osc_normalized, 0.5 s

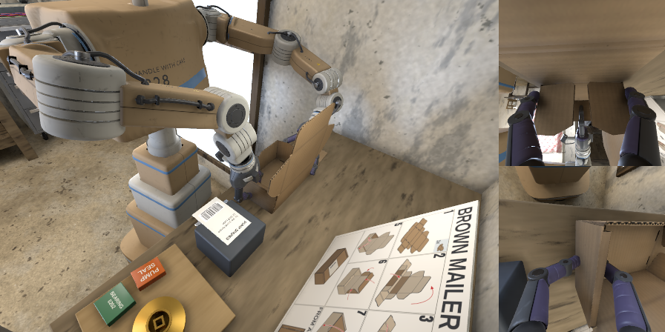R 437 -100 870, 6 33 -94, 18 93 33, 3, tips 0 -9 142, 0 11 143. L 487 109 864, -15 -74 -66, 98 -20 0, 126, tips 0 75 145, 0 -75 146. Base. Camera 617 -513 1357, -32 69 -65, 88 47 7

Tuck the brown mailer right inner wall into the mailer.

[0.001, -0.002, -0.002, 0.029, 0.001, -0.002, 1.00, 0.000, -0.013, 0.015, 0.000, 0.007, 0.014, 0.000, 0.000, 0.000, 0.000, 0.000, 0.000, -0.89, 0.000, 0.000, 0.000, 0.000, 0.000, 0.000, 0.000, 0.000, 0.000]
